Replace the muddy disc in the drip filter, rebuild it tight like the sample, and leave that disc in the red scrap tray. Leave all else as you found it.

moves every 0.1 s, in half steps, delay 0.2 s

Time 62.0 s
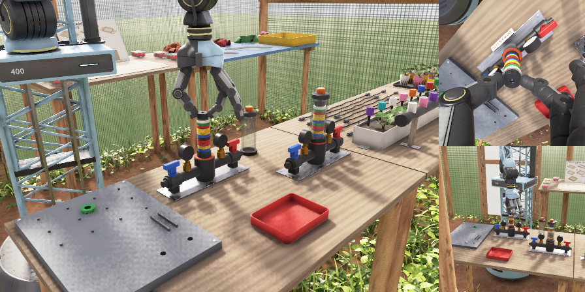C522 R486565482500600500600500507021t500477675i530596676m500522677r470595676e408414507

R498500504503404501500
R498500504500404500500
R496500505500404500500e475518454
R495500503501404502500
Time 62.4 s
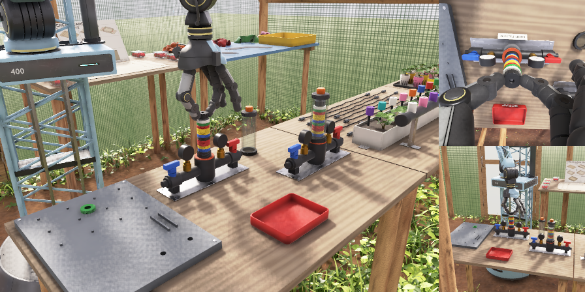C522 R487565482500600500569500573021t500477675i530596676m500521677r470595676e403417498

R497502502501404502500
R495500503501404502500
R497500502501404502500
R496502501501404502500
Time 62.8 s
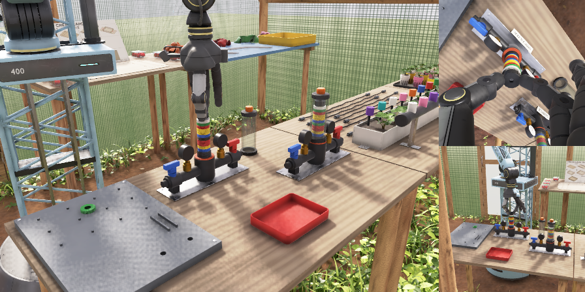C522 R487565482500600500502500600021t500476675i530596676m500521677r470595676e398421489

R496502501502406499500
R496502501502408499500
R496500501500408500500
R498502501501414502500
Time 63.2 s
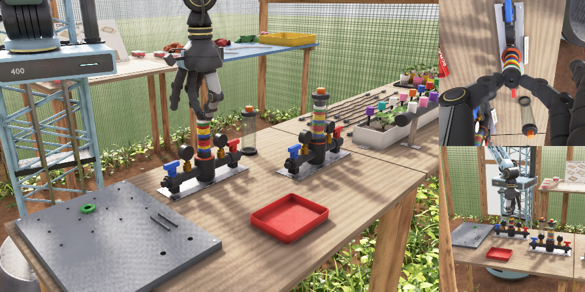C522 R487565482501600500435500576021t500476676i530596676m500521677r470595676e393427480

R497502499501426502500
R497500499500448500500t500508497i500499500m500489496
R498500501500476500500t500501500i500499500m500499500
Rt500499500i500501500m500501500
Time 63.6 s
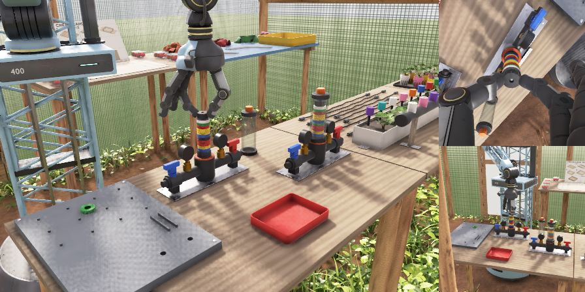C522 R486565482500600500403500525021t500476675i530596676m500521677r470595676e389433472

Ri500501500
Rt500499500
R498502501500500500500m500501500
Rt500496500m500504500
Rt500493500i500514492m500507500r500514492
Rt500493499i500517490r500520489
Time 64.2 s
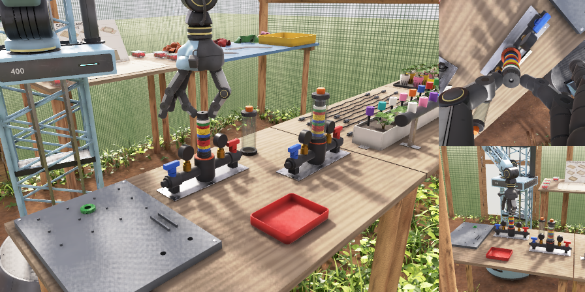C522 R486565482500600500402500519026t500474676i530596676m500523677r470595676e389434471

Rt500496500i500516490r500520488
Rt500499500i500515489r500516489
Ri500512491r500511492
R499500498500512500500i500509493r500507494
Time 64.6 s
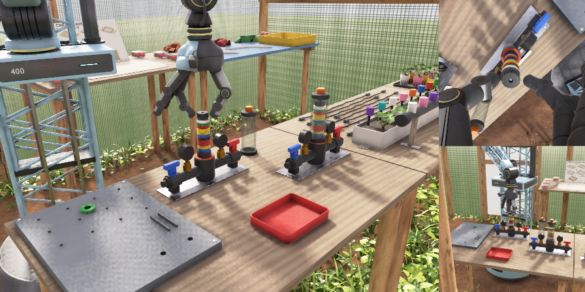C522 R486565482500600500402500519039t500467676i530611667m500529678r470613666e389434471

R499498498500536500500
R500498500500560500500r500503498e509482521
R500498500500580500500i500501499r500503497
R500500500500590500500r500503497
